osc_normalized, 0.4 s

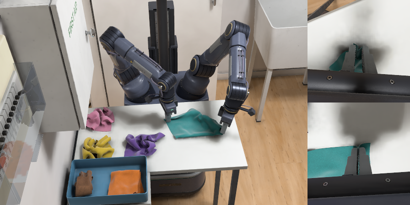R 396 -4 899, 0 0 -100, -96 -28 0, 2. L 493 240 906, 0 -18 -98, 90 -42 8, 11. Base. Camera 1709 -53 2169, -75 -1 -66, 3 100 -5

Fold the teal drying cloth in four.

[-0.007, -0.078, 0.019, 0.000, 0.000, 0.000, 1.00, -0.006, 0.029, 0.116, -0.003, 0.004, 0.000, 0.28, 0.000, 0.000, 0.000]
